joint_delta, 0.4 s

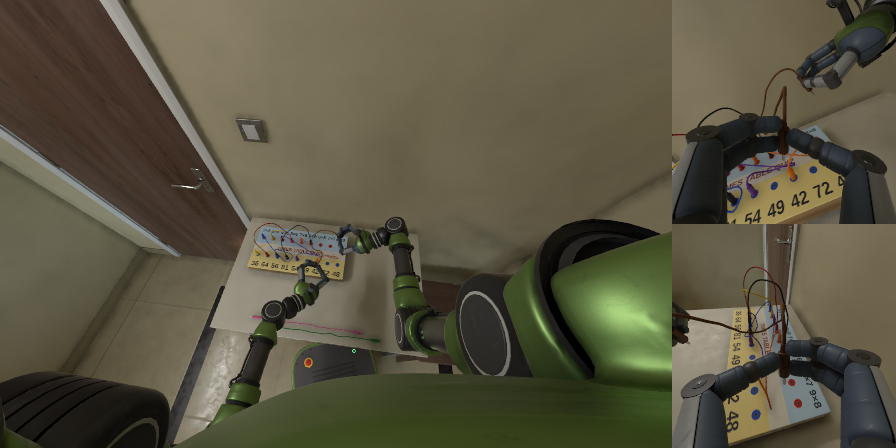R joints 15 2 82 64 -107 -8, 524 -115 215, 56 75 -36, 83 -54 17, 4, tips 0 -11 128, 12 10 130, -12 11 130. L joints -20 -22 93 84 -44 -28, 436 -17 206, 87 -49 -3, -46 -78 -42, 4, tips 0 11 127, 12 -10 130, -12 -11 131. Torso joints 769. Base. Camera 100 -15 1001, 52 -12 -84, -22 -98 0

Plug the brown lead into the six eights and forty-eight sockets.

R482570358648513418496t500507496i500495497m500493496 L272521511863729395496t500494497i500506497m500506497
